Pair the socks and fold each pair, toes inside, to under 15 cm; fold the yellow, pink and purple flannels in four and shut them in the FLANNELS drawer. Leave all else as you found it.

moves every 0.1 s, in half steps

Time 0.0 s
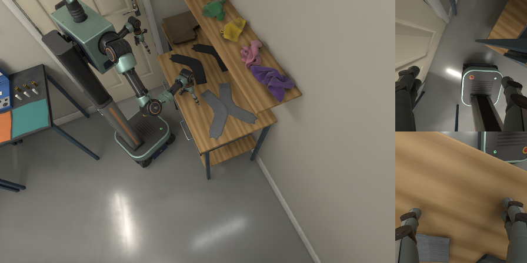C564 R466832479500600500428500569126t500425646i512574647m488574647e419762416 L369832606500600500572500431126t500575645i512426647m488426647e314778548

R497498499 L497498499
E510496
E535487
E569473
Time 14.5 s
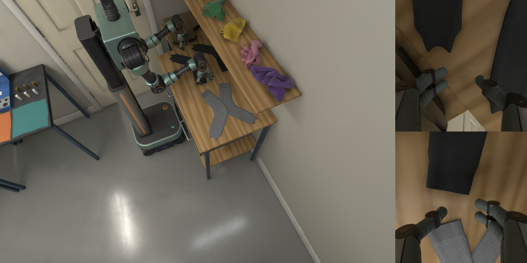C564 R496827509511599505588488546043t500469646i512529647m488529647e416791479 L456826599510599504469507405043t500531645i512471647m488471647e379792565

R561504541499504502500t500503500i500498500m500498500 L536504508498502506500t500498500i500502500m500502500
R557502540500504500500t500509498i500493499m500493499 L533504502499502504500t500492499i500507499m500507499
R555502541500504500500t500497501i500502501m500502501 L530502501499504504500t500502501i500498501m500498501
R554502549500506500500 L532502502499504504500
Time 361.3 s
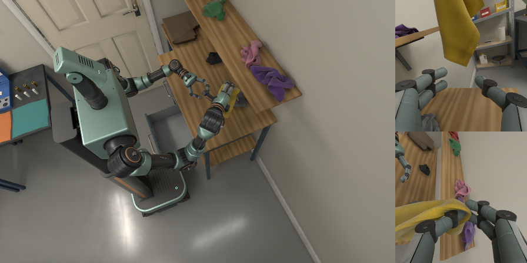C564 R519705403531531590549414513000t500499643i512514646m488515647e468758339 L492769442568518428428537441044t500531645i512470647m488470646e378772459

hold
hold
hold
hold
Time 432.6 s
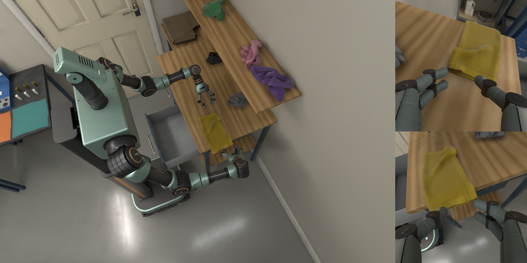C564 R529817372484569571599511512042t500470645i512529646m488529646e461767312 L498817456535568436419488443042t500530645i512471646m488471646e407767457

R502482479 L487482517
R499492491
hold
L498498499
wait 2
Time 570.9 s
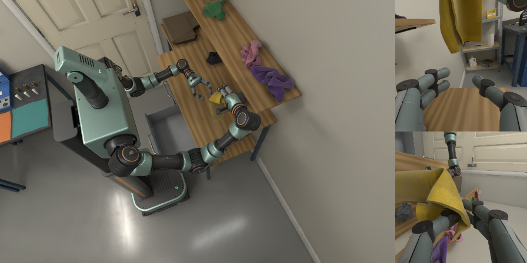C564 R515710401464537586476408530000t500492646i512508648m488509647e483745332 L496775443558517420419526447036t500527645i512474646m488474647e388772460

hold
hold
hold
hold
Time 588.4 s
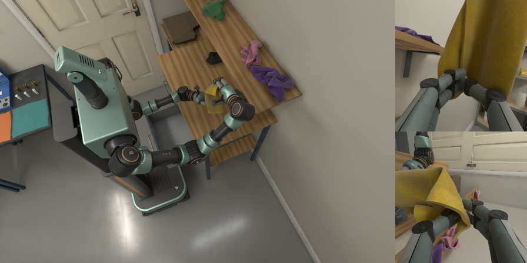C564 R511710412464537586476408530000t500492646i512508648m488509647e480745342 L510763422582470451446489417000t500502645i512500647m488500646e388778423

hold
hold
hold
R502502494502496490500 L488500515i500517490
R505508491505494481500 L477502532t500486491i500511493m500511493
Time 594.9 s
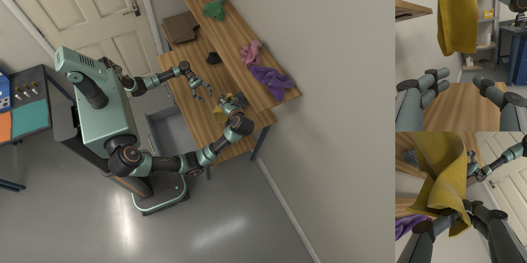C564 R519725401480549585408460501000t500492646i512507648m488509647e478752330 L495783446554517418417522449037t500527645i512474647m488473647e391771460

R496488499497514531500 L494494498501498498500
R496488499496516533500 L496492499
R496490499494516532500 L497492497
R496490499495514530500 L497494497503500499500
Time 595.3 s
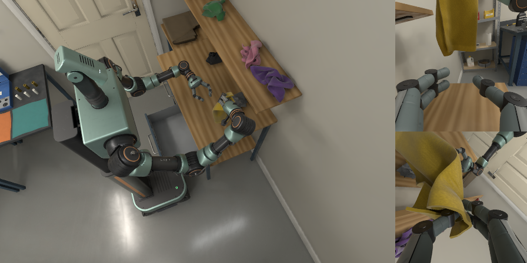C564 R519723401478547586421440513000t500492646i512507647m488509647e479751330 L495782446555517419417523449037t500527645i512474647m488473647e390772460

R496490499495514530500 L496494499
R496488499495514530500 L496494499501498498500
R496488500495514530500 L494494498
R496488500494514532500 L494494498
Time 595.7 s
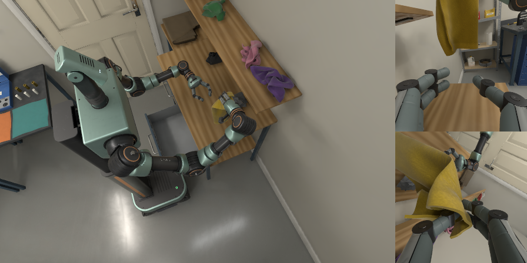C564 R519721401477545586438425523000t500492646i512507647m488509647e479750330 L495782445556517419418524448037t500527645i512474647m488473647e389772460

R496488499496514533500 L496494499501500498500
R496488499496514533500 L497494497
R496490499495514530500 L497494497501498498500
R496488499495514530500 L495492496
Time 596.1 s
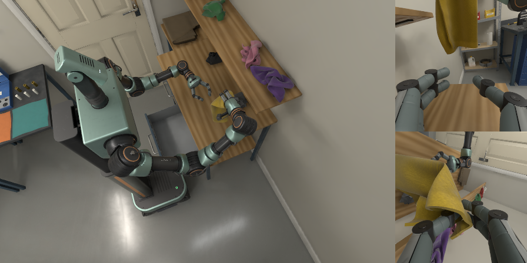C564 R519719401475542587460414531000t500492646i512507647m488509647e480750330 L494781445557517420418525448037t500527645i512474647m488473647e388772460

R494488498495516530500 L494492498
R494488498495514530500 L496494499
R496492499492514531500 L496494499503498499500
R498494499492514531500 L496494499
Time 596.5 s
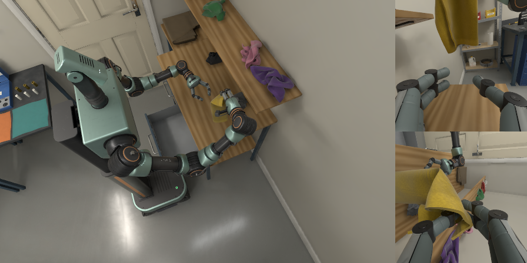C564 R518717401475541588484409538000t500493646i512507647m488509647e480750329 L494780445558517420419525447037t500527645i512474647m488473647e387772460

R498494499493512529500 L496494499
R496494499494512528500 L496496499501500498500
R496494499491514529500 L496494499
R496496499491514529500
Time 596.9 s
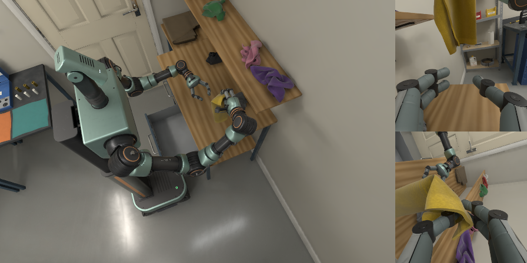C564 R518716401475540588507410543000t500493646i512507647m488509647e480749329 L493779445558518421419527447037t500527645i512474647m488473647e386772460

R498494499493512529500 L497494497
R499494497493512529500 L495494496501498498500
R497494497493512529500
R496494499493514529500 L496494499
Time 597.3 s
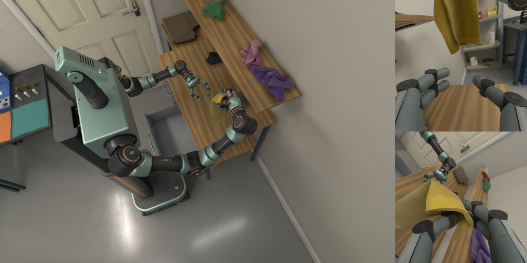C564 R518716401474539588530417546000t500493646i512507647m488509647e481749329 L493778445559517421420527446037t500527645i512474647m488473647e385772460

R496496499491514529500 L496494499
R496496499491512529500 L496494499501498498500
R496494499493512529500 L496494499
R496494499493514529500 L496494499
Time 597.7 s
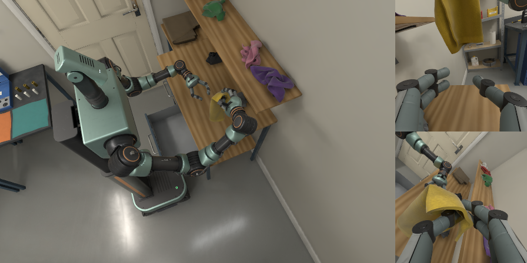C564 R518715401474539588552428547000t500493646i512507647m488509647e481749329 L493777445560517422421528446037t500527645i512474647m488473647e384772461

R497494497493514529500 L496494499
R499494497491512529500 L497494497
R498496499491512529500 L497494497503498499500
R498496499492514531500 L496496499
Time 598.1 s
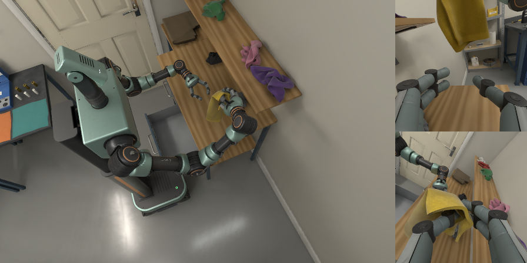C564 R518714401474539589570444545000t500493646i512506647m488509647e481749330 L492777444560517422421529445037t500527645i512474647m488473647e383772461

R496494499493514529500 L494494498
R496494499493512529500
R496494499493512529500 L496494499501500498500
R496494499491512529500 L496494499
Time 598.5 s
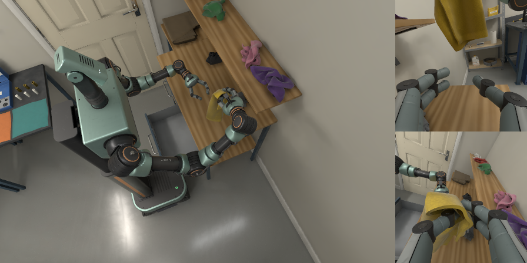C564 R517713401474538589584463540000t500493646i512506647m488509647e481749329 L492776444561518422422529445037t500527645i512474647m488473647e382772461

R496494499491514529500 L496494499501498498500
R496494499493514529500 L496494499
R497494497493512529500 L496494499
R497494497494512528500 L497494497
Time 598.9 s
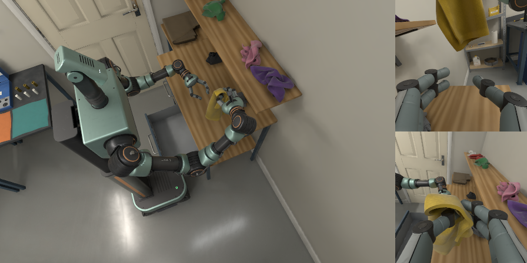C564 R517713401475537589593484533000t500493646i512506647m488509647e481749329 L491775444561517423422530445037t500527645i512474647m488473647e381772461

R498496499496508518500
R498498499
hold
hold
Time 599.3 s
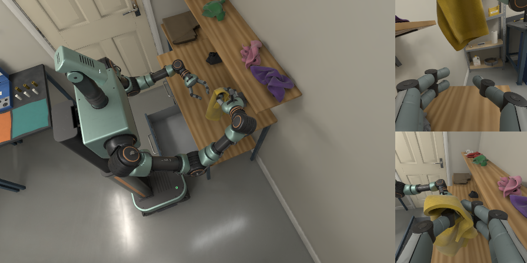C564 R517712401475537589595492530000t500493646i512506647m488509647e481748329 L492775444561517423422530445037t500527645i512474647m488473647e381772461

L496498499
hold
hold
hold
R498498499495506513500
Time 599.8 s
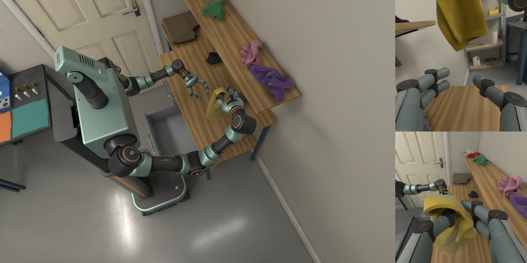C564 R517712401475537589595492530000t500493646i512506647m488509647e481748329 L491775444561517423422530445037t500527645i512474647m488473647e381772461

R498496499492510527500
R496496499492512531500
R496496499492514531500
R498496499491514531500
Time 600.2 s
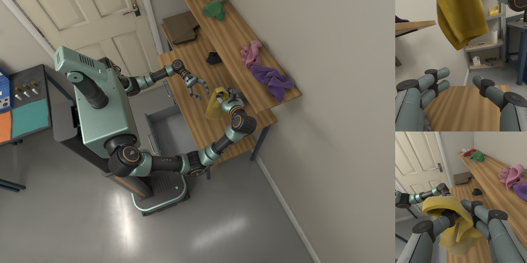C564 R517712401475537589597513522000t500493646i512506647m488509647e481748329 L491775444561517423422530445037t500527645i512474647m488473647e381772461

R498496499491512531500
R498496499490514533500
R496496499492514533500
R496496499492514531500
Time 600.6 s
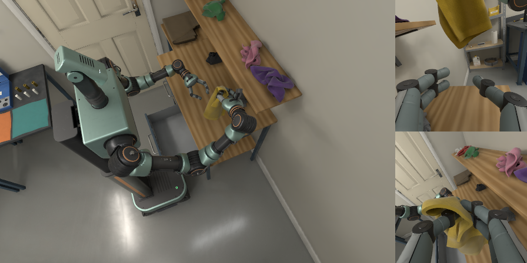C564 R517712402475537589593536511000t500493646i512506647m488509647e481748330 L491775444561517423422530445037t500527645i512474647m488473647e381772461

R497496497491512531500
R499496497491512531500
R498496499492512531500
R498496499492514531500
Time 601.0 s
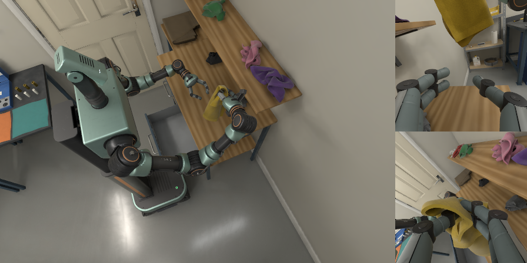C564 R517711402475537589582557500000t500493646i512506647m488509647e481748330 L491775444561517423422530445037t500527645i512474647m488473647e381772461

R496496499491514531500
R496496499491514531500
R496496499491512531500
R498496499492512531500
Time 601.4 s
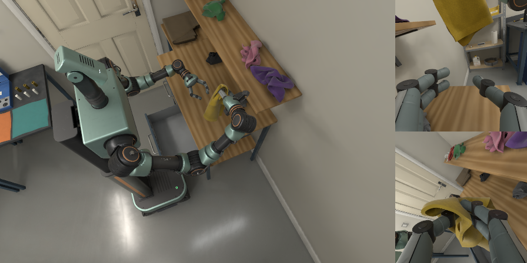C564 R517711402475538589567573488000t500493646i512506647m488509647e482747330 L491775444561517423422530445037t500527645i512474647m488473647e381772461

R498496499492514531500
R498496499491514531500
R496496499491512531500
R496496499492512531500 L498498499
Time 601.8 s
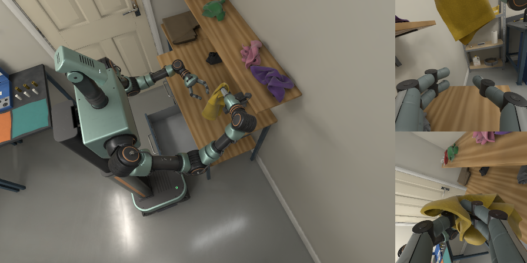C564 R517710402475538589547585477000t500493646i512506647m488509647e482747330 L491775444561517423422530445037t500527645i512474647m488473647e381772461

R498496499492514531500
R498496499491514531500
R498496499491512529500
R496496499495508519500
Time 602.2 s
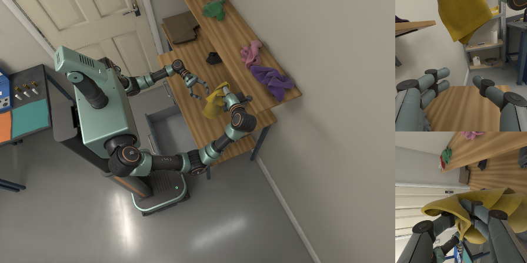C564 R517710402475538589525591468000t500493646i512506647m488509647e482747331 L491775444561517423422530445037t500527645i512474647m488473647e381772461

hold
hold
hold
hold
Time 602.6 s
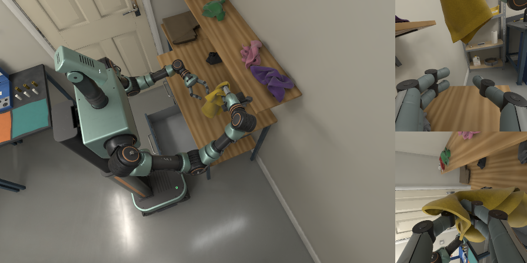C564 R517710402475538589522592467000t500493646i512506647m488509647e482747331 L491775444561517423422530445037t500527645i512474647m488473647e381772461

hold
hold
hold
hold
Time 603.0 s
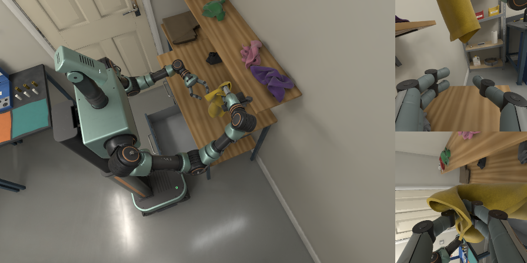C564 R517710402475538589522592467000t500493646i512506647m488509647e482747331 L491775444561517423422530445037t500527645i512474647m488473647e381772461

hold
hold
hold
hold
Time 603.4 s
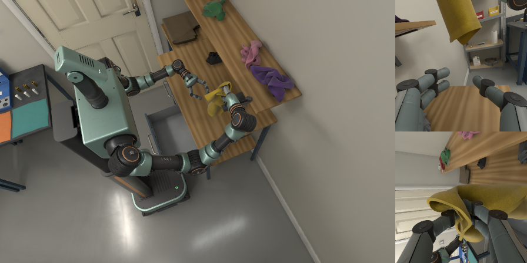C564 R517710402475538589522592467000t500493646i512506647m488509647e482747331 L491775444561517423422530445037t500527645i512474647m488473647e381772461

hold
hold
hold
hold
